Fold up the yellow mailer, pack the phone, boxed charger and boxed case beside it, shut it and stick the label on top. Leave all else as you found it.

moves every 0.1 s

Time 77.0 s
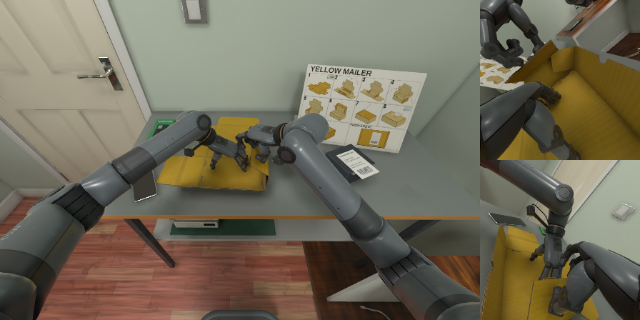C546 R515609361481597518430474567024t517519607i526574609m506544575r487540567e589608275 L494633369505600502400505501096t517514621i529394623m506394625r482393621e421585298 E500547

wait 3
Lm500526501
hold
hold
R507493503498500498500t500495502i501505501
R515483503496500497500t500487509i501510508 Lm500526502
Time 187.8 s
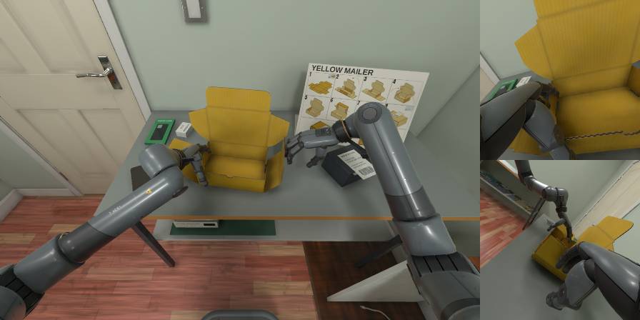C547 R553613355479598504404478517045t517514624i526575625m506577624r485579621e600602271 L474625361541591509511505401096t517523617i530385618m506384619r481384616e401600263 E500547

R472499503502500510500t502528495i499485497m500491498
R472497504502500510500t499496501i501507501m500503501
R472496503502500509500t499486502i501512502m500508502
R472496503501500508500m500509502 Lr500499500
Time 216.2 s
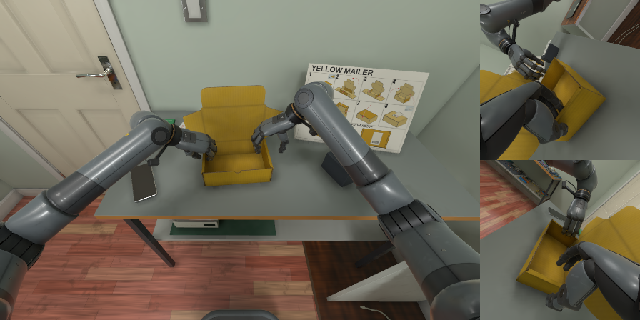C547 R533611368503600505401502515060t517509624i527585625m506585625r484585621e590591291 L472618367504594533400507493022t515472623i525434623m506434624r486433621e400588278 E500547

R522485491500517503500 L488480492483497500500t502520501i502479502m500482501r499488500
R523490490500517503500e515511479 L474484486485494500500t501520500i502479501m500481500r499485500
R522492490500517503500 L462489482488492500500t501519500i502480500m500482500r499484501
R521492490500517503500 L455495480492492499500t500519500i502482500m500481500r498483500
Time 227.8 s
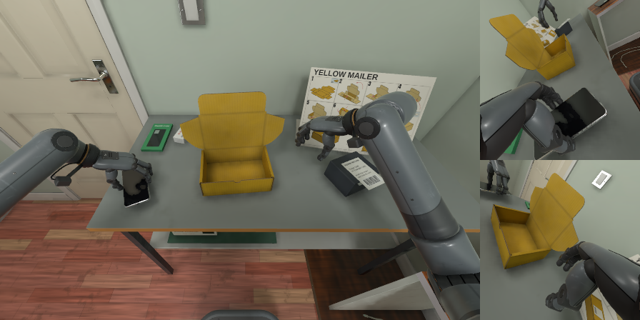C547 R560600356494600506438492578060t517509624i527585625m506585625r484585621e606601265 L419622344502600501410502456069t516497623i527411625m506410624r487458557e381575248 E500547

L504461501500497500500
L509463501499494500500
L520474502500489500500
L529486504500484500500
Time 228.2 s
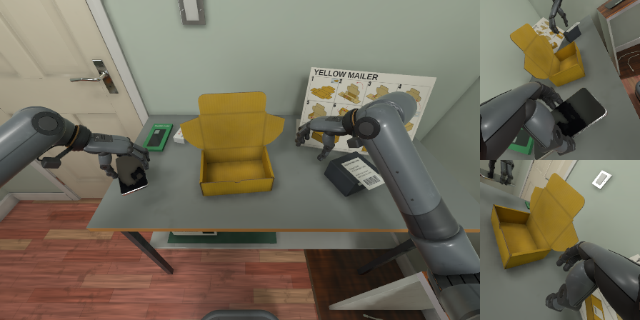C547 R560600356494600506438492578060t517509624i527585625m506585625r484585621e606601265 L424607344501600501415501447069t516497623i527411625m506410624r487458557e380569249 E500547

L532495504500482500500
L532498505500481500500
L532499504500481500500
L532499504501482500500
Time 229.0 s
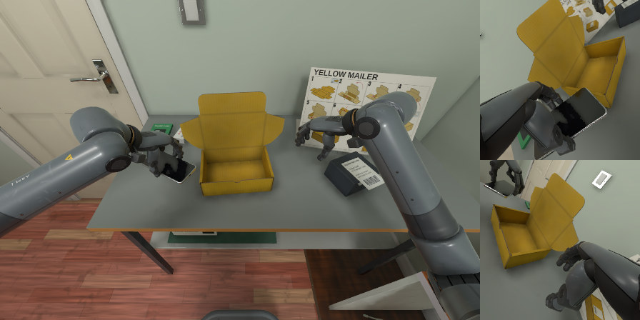C547 R560600356494600506438492578060t517509624i527585625m506585625r484585621e606601265 L452606348500600501456501410069t516497623i527411625m506410624r487458557e383574259 E500547

L534498504501481500500
L532498504501481500500
L532498504501482500500
L533498504500482500500
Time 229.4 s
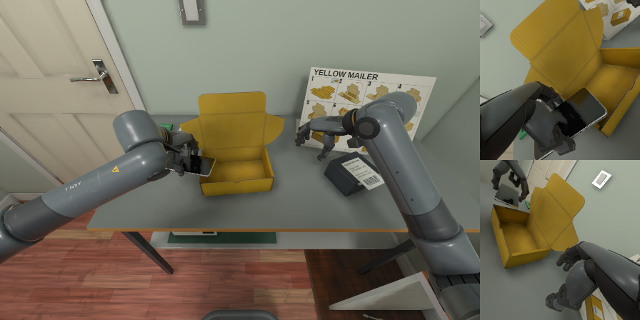C547 R560600356494600506438492578060t517509624i527585625m506585625r484585621e606601265 L466605350500600502483502402069t516496623i527411625m506410624r487458557e392582271 E500547

L537499505500482500500
L541500506500483500500
L546501509501488500500e541506536
L549503512501494500500
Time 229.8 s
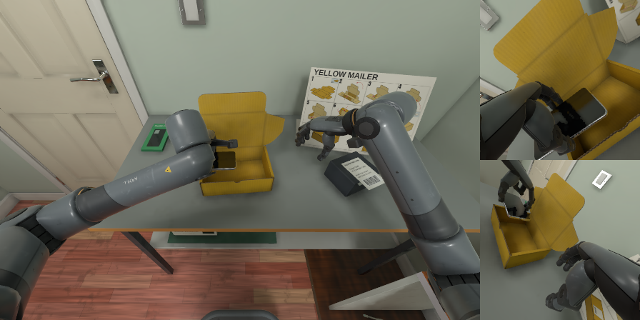C547 R560600356494600506438492578060t517509624i527585625m506585625r484585621e606601265 L484606353500600502507502400069t516496623i527411625m506410624r487458557e410587288 E500547

L547507513500498500500
L542513512
L526525508
L509535504
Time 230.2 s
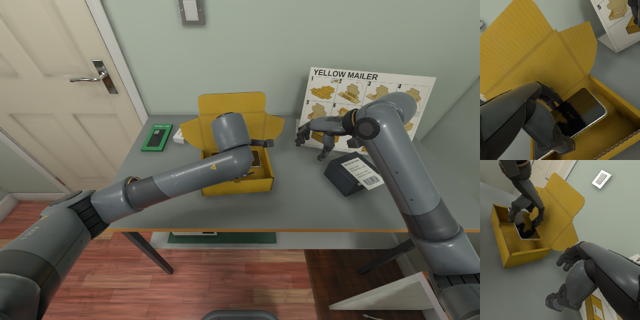C547 R560600356494600506438492578060t517509624i527585625m506585625r484585621e606601265 L501613358499600501510501400069t516496623i527410625m506410624r487458557e424589296 E500547

L500538501e497510492
L498536500e496508492
L499527500
L500521500
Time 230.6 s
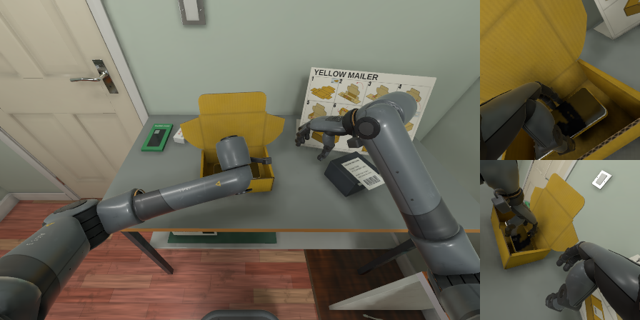C547 R560600356494600506438492578060t517509624i527585625m506585625r484585621e606601265 L502628359500600501509501400069t516496623i527410625m506410624r487458557e424593292 E500547

L500515500
L499511499
L499506499
hold
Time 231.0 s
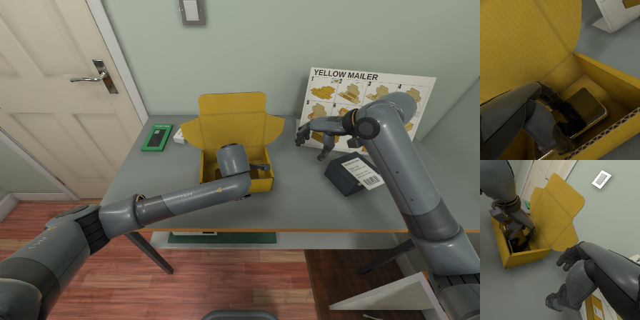C547 R560600356494600506438492578060t517509624i527585625m506585625r484585621e606601265 L501632359500600502509502400069t516496623i527410625m506410624r487458557e424595291 E500547

hold
hold
Lt501490500i500505500m500504500
L500500500500500500500t500499500i500501500m500501500
L500499500t500501500i500499500m500499500
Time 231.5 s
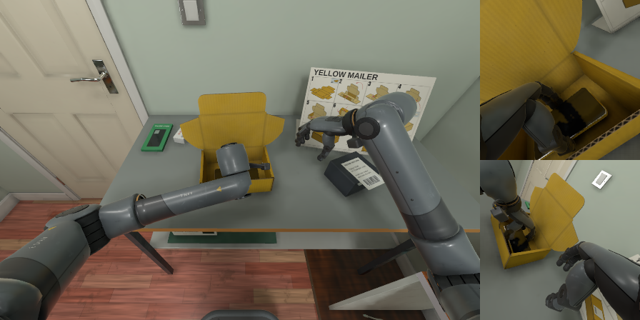C547 R560600356494600506438492578060t517509624i527585625m506585625r484585621e606601265 L501632359500600501509501400072t516498623i528410625m506409624r487458557e424595291 E500547

L500495500t500502500i500499500m500498500
L500486499t500501500i500498500m500498500
L499477499t500502500i500497500m500497500
L499469498t501505500i500495500m500495500r500501504e499490508
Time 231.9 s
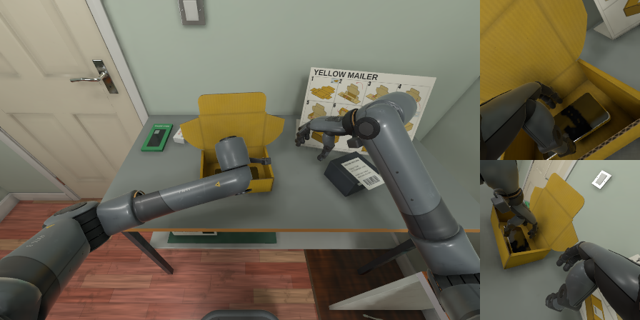C547 R560600356494600506438492578060t517509624i527585625m506585625r484585621e606601265 L501625359500600501509501400076t516500623i528407625m506407624r487458557e424593292 E500547

L500464497t501504500m500496500r500502506e500488510
L500466498r500502506e502489509
L500473498500500501500r500501505
L500485498r500500504
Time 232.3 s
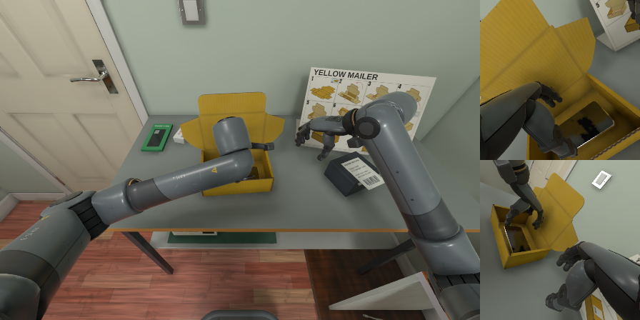C547 R560600356494600506438492578060t517509624i527585625m506585625r484585621e606601265 L501612358500600502509502400083t516503623i528404625m506404624r487460564e424589296 E500547

L501495499
hold
hold
L487492497501503500500t500501500i500498500m500498500
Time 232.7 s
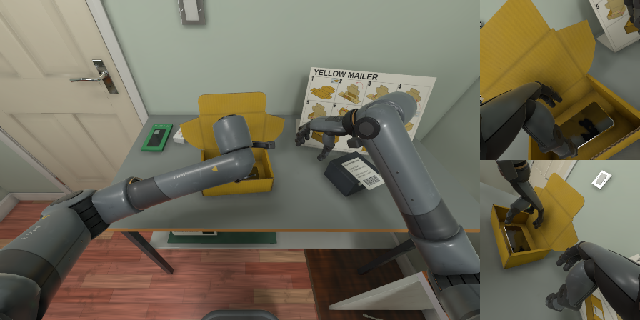C547 R560600356494600506438492578060t517509624i527585625m506585625r484585621e606601265 L501611357499600501508501400083t517503623i528404625m506404624r487460566e424588296 E500547

L472484493501506500500t500507499i500495500m500493500
L460484492501507499500t500509499i501493500m500490500
L453488492502507499500
L449492493501507500500i500495499e454490467
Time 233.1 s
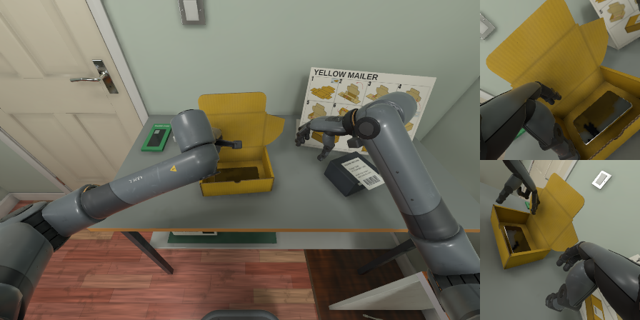C547 R560600356494600506438492578060t517509624i527585625m506585625r484585621e606601265 L483605354501600505498505400096t516512622i529396624m506394624r487460566e409587287 E500547

L448496494501506500500e457487464
L447498495501505500500e459485460
L448498494501505500500
L447498494501505500500
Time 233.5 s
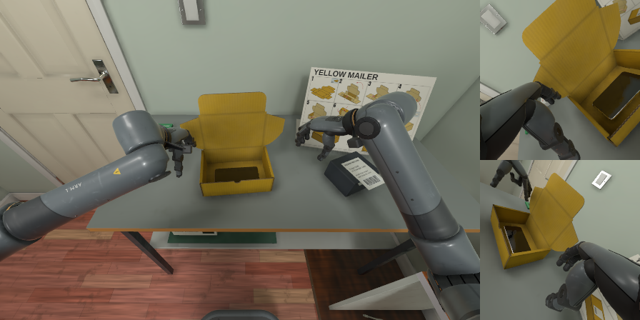C547 R560600356494600506438492578060t517509624i527585625m506585625r484585621e606601265 L460603352501600506489507401096t516513622i529394624m506393624r487460566e391580270 E500547

L446499495501505500500
L448499497501506500500
L449499503502506500500
L459502519503505499500
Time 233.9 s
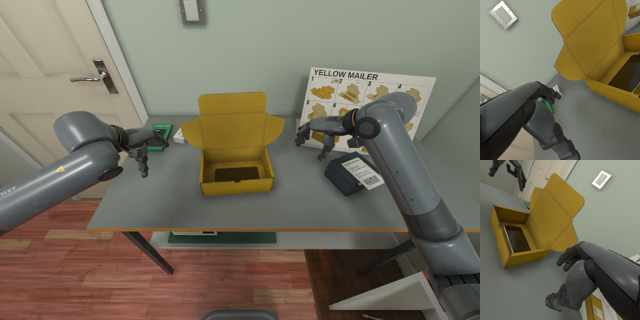C547 R560600356494600506438492578060t517509624i527585625m506585625r484585621e606601265 L438603353502600509480509403096t516513622i529394624m506393624r487460566e380569252 E500547

L470505535503504499500
L480507546503503500500
L486508550504503500500
L489508550504503499500
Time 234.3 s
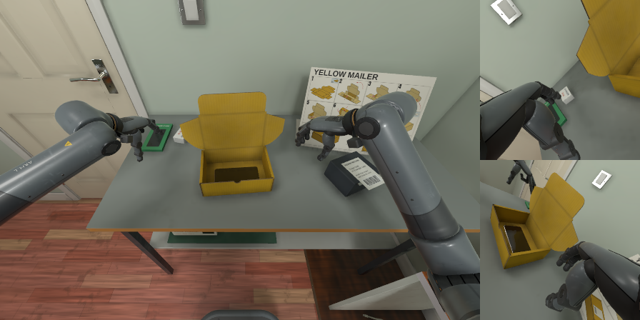C547 R560600356494600506438492578060t517509624i527585625m506585625r484585621e606601265 L429606372504599514475515404096t516513622i529394624m506393624r487460566e383572259 E500547

L490507549504503499500
L489507550505503499500
L489508551505503499500
L490508551504503499500
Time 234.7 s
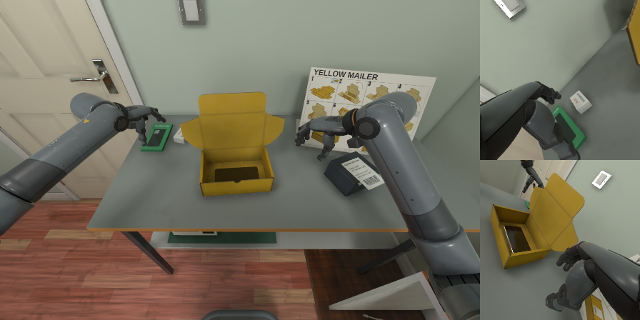C547 R560600356494600506438492578060t517509624i527585625m506585625r484585621e606601265 L423609395507598520471521407096t516513622i529394624m506393624r487460566e391576274 E500547

L491509549504503500500
L492515541504502500500
L494522532503501500500
L498526517502501500500
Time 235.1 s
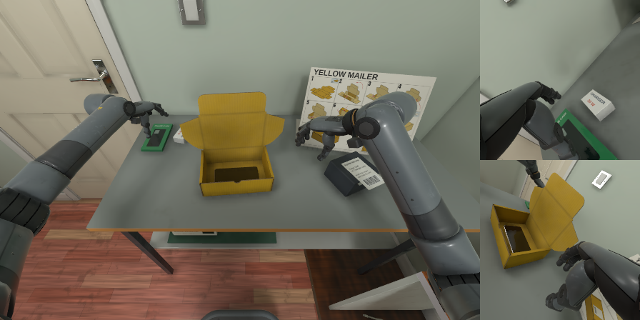C547 R560600356494600506438492578060t517509624i527585625m506585625r484585621e606601265 L419617411509597524468525409096t516513622i529394624m506393624r487460566e403577288 E500547

L501526505
L501517500
hold
hold
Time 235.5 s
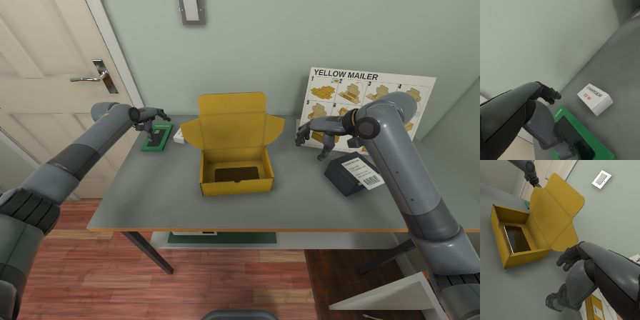C547 R560600356494600506438492578060t517509624i527585625m506585625r484585621e606601265 L420622412509597524468526409096t516513622i529394624m506393624r487460566e406579290 E500547

hold
L500505500
L499509501
L499510501
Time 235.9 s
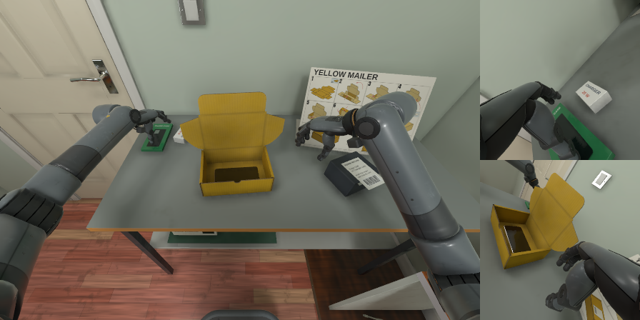C547 R560600356494600506438492578060t517509624i527585625m506585625r484585621e606601265 L419625412509597524468526409096t516513622i529394624m506393624r487460566e406580290 E500547

L500508502
L500506501
hold
Lt501500500
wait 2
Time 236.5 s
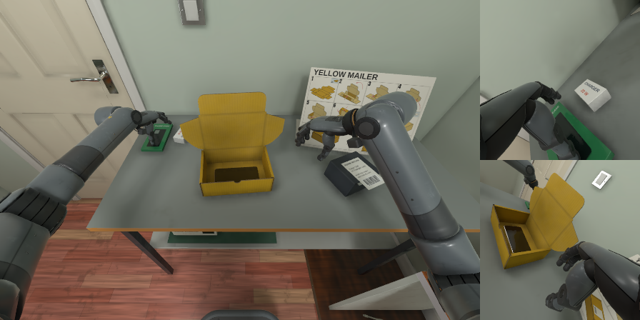C547 R560600356494600506438492578060t517509624i527585625m506585625r484585621e606601265 L419627412509597524468525409096t516513622i529394624m506393624r487460566e407580291 E500547

hold
L500502498
L501502489
L502503478
L502503473t502500500
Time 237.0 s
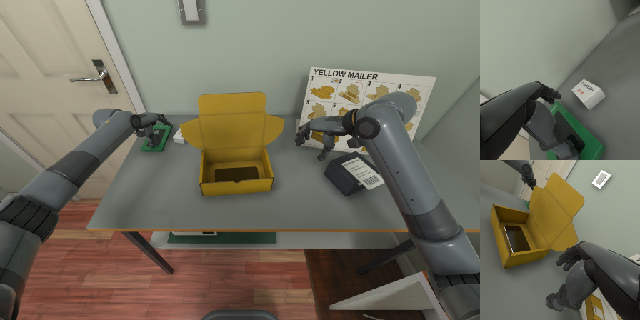C547 R560600356494600506438492578060t517509624i527585625m506585625r484585621e606601265 L420627408508597524468525409096t516512622i529394624m506393624r487460566e403582286 E500547

L502503473t502501500
L503502473
L503500473t500501500
L502500473t499500500
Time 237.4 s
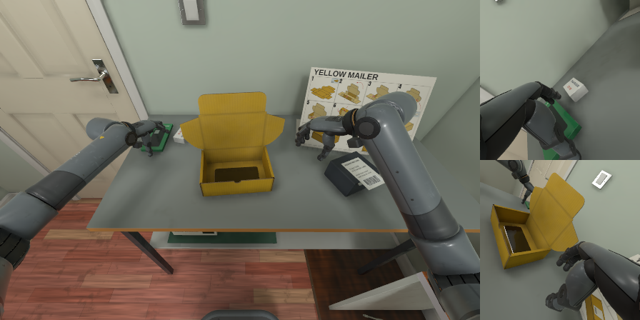C547 R560600356494600506438492578060t517509624i527585625m506585625r484585621e606601265 L421627396508597524468526409096t518513622i529394624m506393624r487460566e396584274 E500547

L502502473
L503502473
L503502474
L502502474
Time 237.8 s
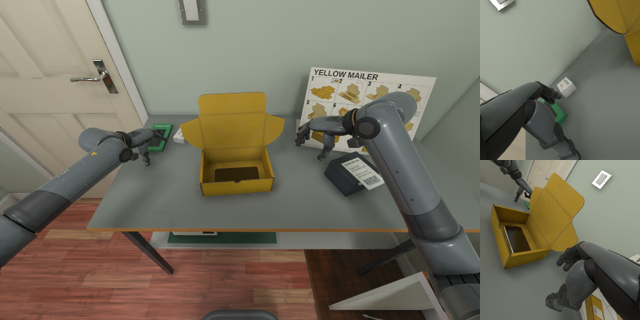C547 R560600356494600506438492578060t517509624i527585625m506585625r484585621e606601265 L422628384508597524468526409096t517513622i529394624m506393624r487460566e390585264 E500547

L502503474
L502503475
L502503478
L502501488
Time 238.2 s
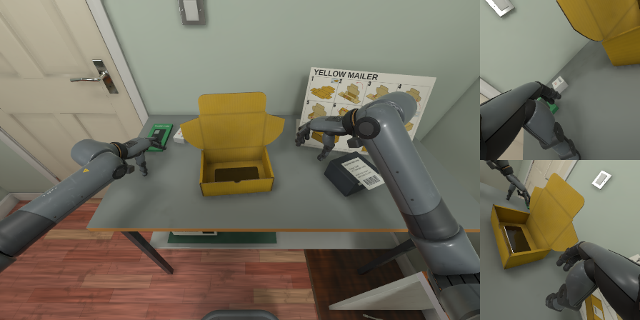C547 R560600356494600506438492578060t517509624i527585625m506585625r484585621e606601265 L423629373508597524468526409096t517513622i529394624m506393624r487460566e387585254 E500547

L501500496
hold
hold
L498493514
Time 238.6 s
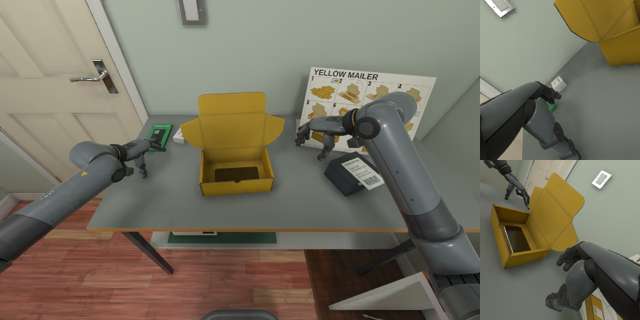C547 R560600356494600506438492578060t517509624i527585625m506585625r484585621e606601265 L423629372508597524468526409096t517513622i529394624m506393624r487460566e386585253 E500547

L495486528499498500500
L488489539494494501500
L482495544489491503500
L481498543488490504500
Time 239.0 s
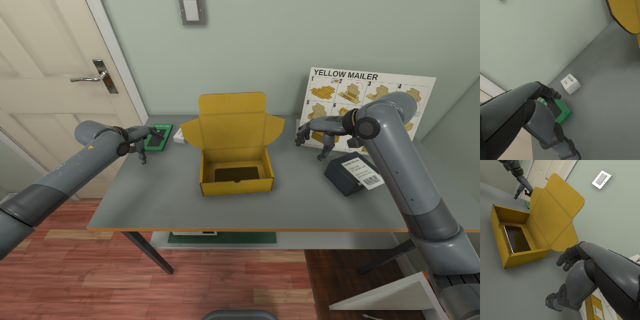C547 R560600356494600506438492578060t517509624i527585625m506585625r484585621e606601265 L418625388505599516475517405096t517513622i529394624m506393624r487460566e392583270 E500547

L482501536490491503500
L488506523494494502500
L495511509497497502500
L498514502
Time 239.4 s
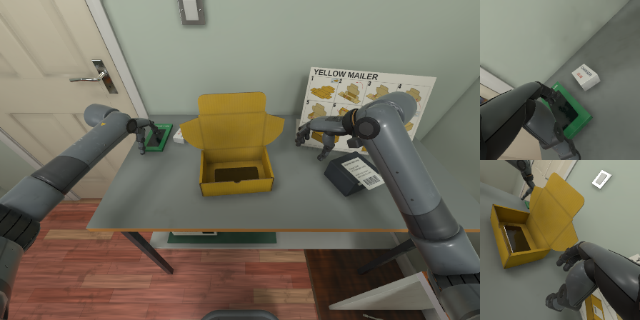C547 R560600356494600506438492578060t517509624i527585625m506585625r484585621e606601265 L413628398502600505483505402096t517513622i529394624m506393624r487460566e400581283 E500547

L499512500
L500508500
hold
hold
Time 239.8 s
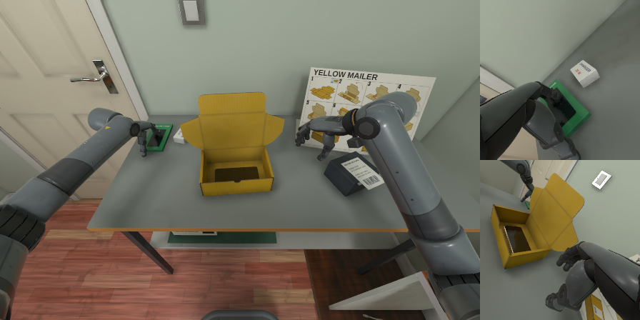C547 R560600356494600506438492578060t517509624i527585625m506585625r484585621e606601265 L412631399501600506483506402096t517513622i529394624m506394624r487460566e400582283 E500547

Lm500499501
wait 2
L499504498
L500505490m500499500
L501505481
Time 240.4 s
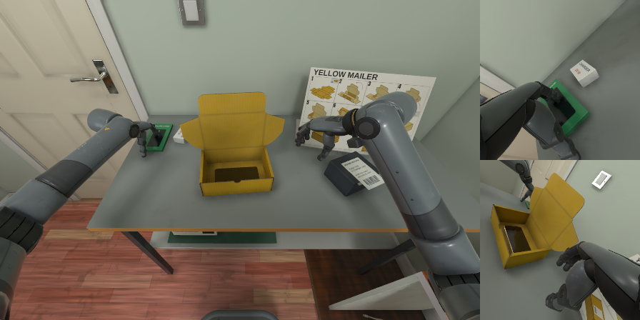C547 R560600356494600506438492578060t517509624i527585625m506585625r484585621e606601265 L412631397501600507484507402096t517513622i529394624m506390624r487460566e399582281 E500547

L502504476
L502503474m500505501
L502504474m500506501
L501504475m500507501
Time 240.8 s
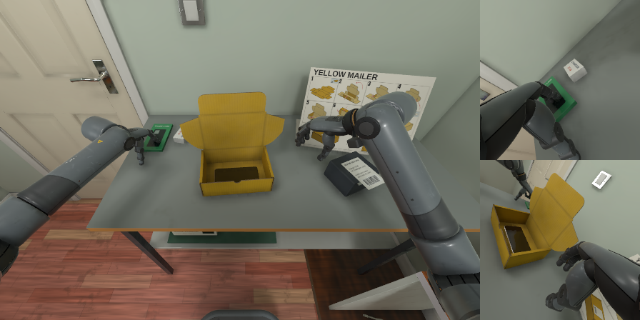C547 R560600356494600506438492578060t517509624i527585625m506585625r484585621e606601265 L413631387501600507484507402096t517513622i529394624m506389624r487460566e393584272 E500547

L501504475m500507502
L502505475m500508502
L502505475498500499500m500508502
L502505475m500509502
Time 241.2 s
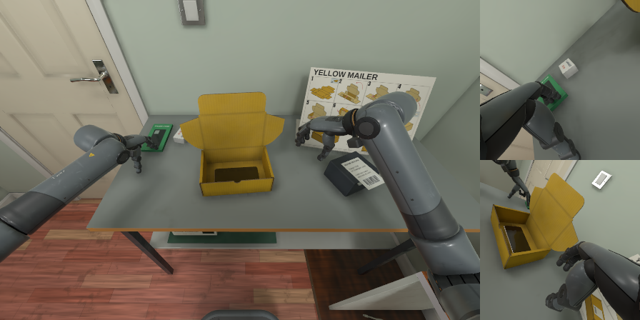C547 R560600356494600506438492578060t517509624i527585625m506585625r484585621e606601265 L414631377501600508484508402096t517513622i529394624m506390624r487460566e389583263 E500547

L502505475m500509502
L501505474
L502500476m500498499
L502500477m500495499
